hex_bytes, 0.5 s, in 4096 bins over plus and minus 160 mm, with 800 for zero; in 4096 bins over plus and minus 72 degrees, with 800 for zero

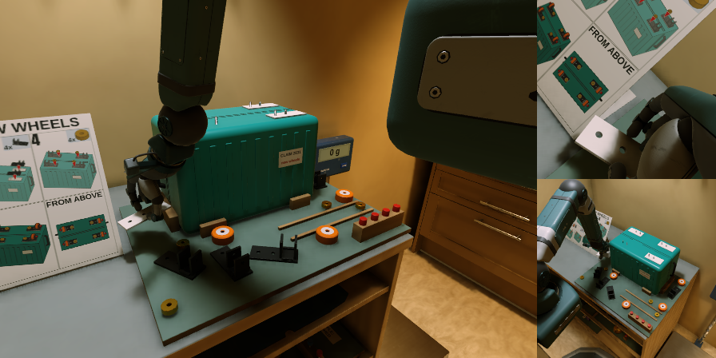R -244 318 523, -8 99 -9, -74 0 67, 21, tips 17 21 107, 17 71 108, 6 44 68. Base. Camera 399, 0 41 91, 100 -1 0

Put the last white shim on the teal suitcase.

80E7A240B939654590D13800800800800800800800800800800800800
